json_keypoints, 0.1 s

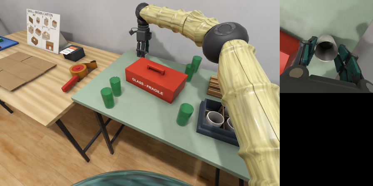R 911 215 74, 0 0 -100, 99 -13 0, 58. Base. Camera 129 22 497, 69 19 -70, 26 -96 0
{"arm": {"points": [911.3, 215.2, 194.4, 872.4, 220.3, 74.5, 949.3, 209.9, 74.2]}, "base": [0.0, 0.0, 0.000]}

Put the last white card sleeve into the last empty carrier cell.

{"arm": {"points": [911.4, 215.1, 195.8, 872.7, 220.1, 75.9, 949.3, 209.8, 75.6]}, "base": [0.1, 0.0, 0.000]}
